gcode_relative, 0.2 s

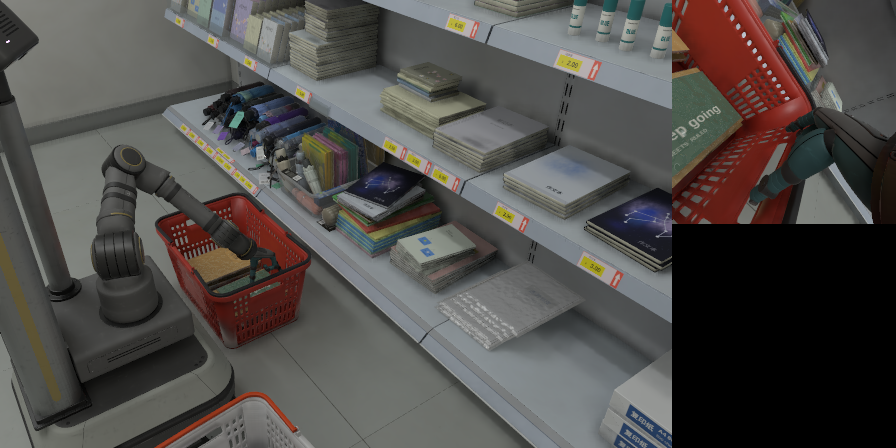R 465 66 238, 1 -14 -99, 100 2 1, 60, tips 13 -11 103, 13 88 104, 5 36 63. Base. Camera -176 -1214 1378, 47 68 -56, 82 -57 0

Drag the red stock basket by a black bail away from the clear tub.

G91 G1 X0.8 Y-13.2 Z-2.3 A0.0 B0.0 C0.0 S60.1
